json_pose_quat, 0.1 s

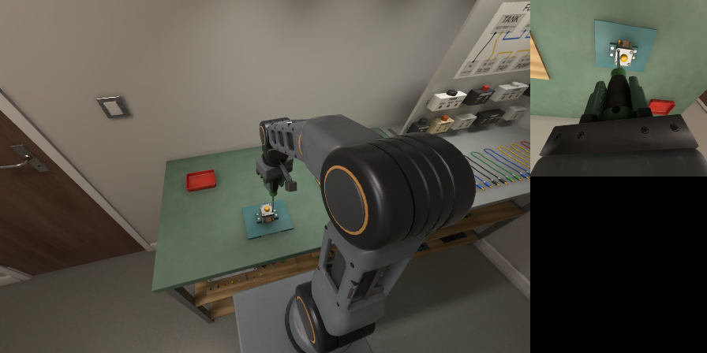R 414 11 233, -1 0 -100, -31 95 0, 31. Base. Head -15 47. Camera 16 146 715, 66 -18 -73, -26 -97 0
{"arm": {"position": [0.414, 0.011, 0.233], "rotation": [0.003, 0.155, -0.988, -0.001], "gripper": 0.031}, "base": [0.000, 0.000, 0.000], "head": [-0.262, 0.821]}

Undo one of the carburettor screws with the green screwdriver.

{"arm": {"position": [0.413, 0.011, 0.229], "gripper": 0.023}}
